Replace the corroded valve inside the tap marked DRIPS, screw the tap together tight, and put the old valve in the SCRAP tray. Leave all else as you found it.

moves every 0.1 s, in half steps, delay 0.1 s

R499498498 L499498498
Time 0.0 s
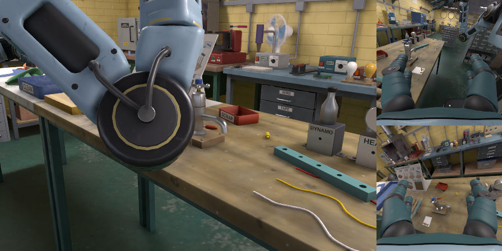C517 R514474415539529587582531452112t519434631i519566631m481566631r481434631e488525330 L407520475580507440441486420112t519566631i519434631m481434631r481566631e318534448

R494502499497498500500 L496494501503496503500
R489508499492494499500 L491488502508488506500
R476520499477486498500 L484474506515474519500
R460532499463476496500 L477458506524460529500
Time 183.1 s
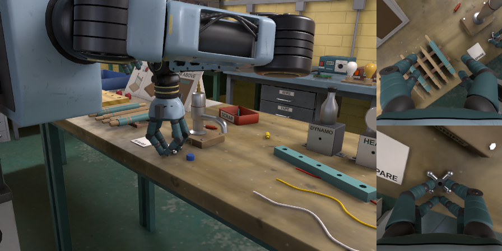C517 R487574440501600500594500465015t519486631i519517631m481507629r481492629e538508384 L457531506541591503509500400081t518548631i519452631m481452631r481548631e360497515

R499420498e503460500
R499390498i500491497m500499499r500501499e504444499
R499370498t500507498i500489497m500498499r500502499e502434499
R497358497t500508497i500488495m500496498r500504498
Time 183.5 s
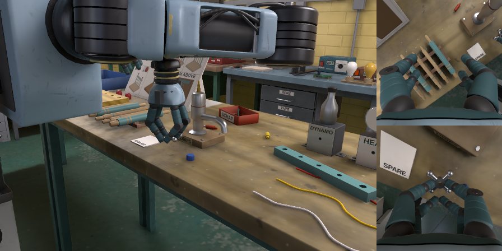C517 R487564440501600500594500465015t519486631i519517631m481507629r481492629e538503384 L457531506541591503508500400081t518548631i519452631m481452631r481548631e360497515

R500354500i500486495m500495498r500505498
R508356509498508501500t500509496i500484494m500494497r500506497
R519364526498516501500t500510496i500483494m500493497r500507497
R537392555498532501500
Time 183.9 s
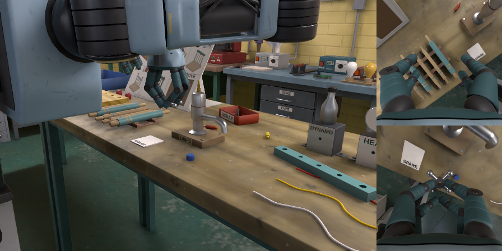C517 R487541441501600500593500464014t519486631i519517631m481506629r481493629e538493384 L457531506541591503508500400081t518548631i519452631m481452631r481548631e360496515

R555424582500546500500
R564458597500556500500
R567484597502556499500
R559504584502548499500
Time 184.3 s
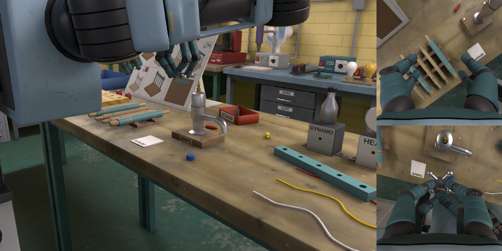C517 R494527451500600499584500446014t519486631i519517632m481505628r481493628e535487389 L457531506541591503509500400081t518548631i519452631m481452631r481548631e360496515

R545518564502538499500
R530526540502524499500
R515526519
hold
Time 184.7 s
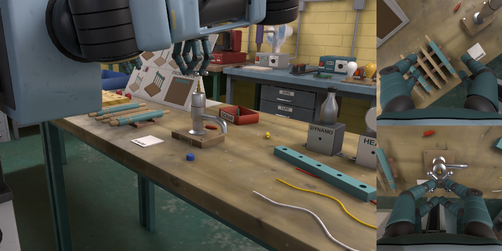C517 R502529463499600499569500428014t519486631i519517632m481505628r481493628e533487395 L457531506541591503509500400081t518548631i519452631m481452631r481548631e360496515

R503510500
R500504497502502499500
hold
hold
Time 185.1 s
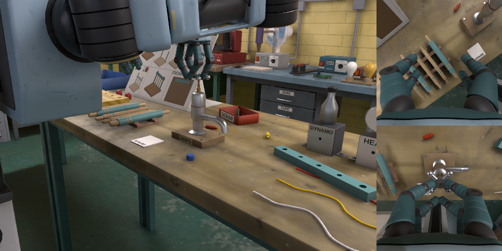C517 R503531464500600500568500426014t519486631i519517632m481505628r481493628e533488395 L457531506541591503508500400081t518548631i519452631m481452631r481548631e360496515

R500498497
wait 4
R499502498
R499504498
R499508498
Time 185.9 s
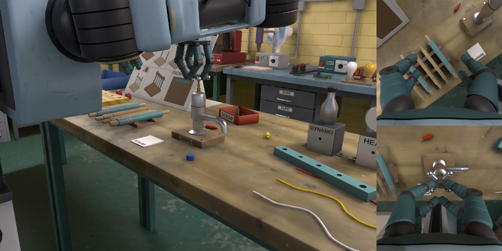C517 R503531464500600500567500426014t519486631i519517632m481505628r481493628e533488395 L457531506541591503508500400081t518548631i519452631m481452631r481548631e360496515

R499510498
R500512497
R500512497
R500510497
